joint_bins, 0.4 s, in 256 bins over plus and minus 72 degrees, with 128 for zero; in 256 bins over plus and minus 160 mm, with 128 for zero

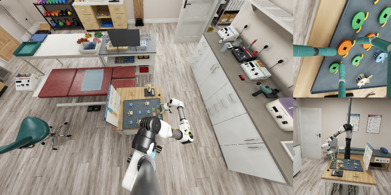R joints -52 6 68 93 -107 78 87, -12 -552 831, 36 12 -92, 88 29 38, 56, tips 0 -18 168, 37 21 200, -37 21 200. Torso joints 525. Base. Head -69 61. Camera -10 -71 2031, 17 -44 -88, -94 -35 0

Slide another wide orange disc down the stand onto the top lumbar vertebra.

129 128 127 125 127 126 126 81 128 128 128 128 128 128 128 128 128 128 128 128 128 128 128
